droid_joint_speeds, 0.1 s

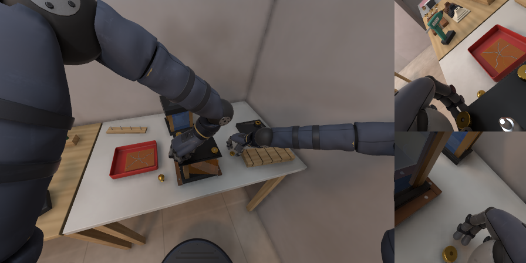R joints 97 48 -126 106 49 -31 57, 547 -188 38, 0 1 -100, 89 45 1, 37, tips 15 21 124, 24 73 125, 6 73 125, -9 40 66, -21 39 60. L joints 131 -9 -134 98 133 -84 173, 415 46 181, 0 1 -100, 19 -98 -1, 19, tips 15 -30 123, 23 -65 125, 6 -64 124, -10 -40 65, -21 -39 59. Torso joints 696. Base. Head 0 45. Camera 130 -3 590, 71 0 -70, 0 -100 0

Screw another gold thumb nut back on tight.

[0.00, 0.04, 0.00, 0.03, -0.02, 0.01, 0.00, 0.61, 0.000, 0.000, 0.000, 0.000, 0.000, 0.000, 0.000, 0.000, 0.000, 0.000, 0.000, 0.000, 0.000, 0.000, 0.000, 0.01, -0.03, 0.02, 0.00, 0.02, -0.01, 0.03, 0.99, 0.023, -0.103, -0.088, -0.010, 0.064, -0.034, -0.001, 0.053, -0.033, 0.000, 0.000, 0.000, 0.000, 0.000, 0.000, 0.000, 0.000, 0.000, 0.00, 0.00, 0.00]
